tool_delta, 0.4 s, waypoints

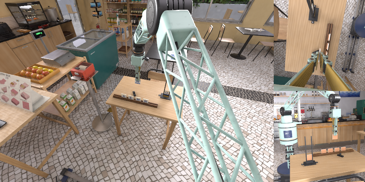R 8 632 857, -1 100 1, -31 1 -95, 5. Base. Camera 880, 0 68 73, 100 0 0

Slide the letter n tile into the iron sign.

R635456436499501500495 B500500500
